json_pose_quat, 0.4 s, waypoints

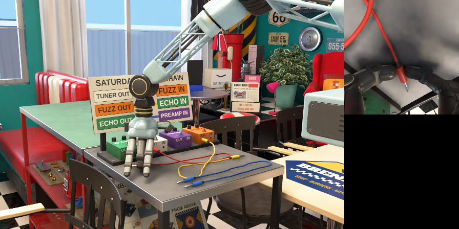R 821 135 4, -5 6 -100, -73 68 8, 12, tips 0 -21 157, 30 125 156, 0 14 161, -30 125 157. Camera -167 787 436, 77 -61 -21, -62 -79 1
{"arm": {"position": [0.821, 0.135, 0.004], "rotation": [0.012, 0.400, -0.916, -0.037], "gripper": 0.012, "thumb": [0.000, -0.021, 0.157], "index": [0.030, 0.125, 0.156], "middle": [0.000, 0.014, 0.161], "ring": [-0.030, 0.125, 0.157]}}

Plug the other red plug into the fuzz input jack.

{"arm": {"position": [0.819, 0.136, 0.001], "rotation": [0.015, 0.399, -0.916, -0.040], "gripper": 0.000, "thumb": [0.000, -0.006, 0.149], "index": [0.030, 0.114, 0.165], "middle": [0.000, -0.007, 0.147], "ring": [-0.030, 0.113, 0.166]}}
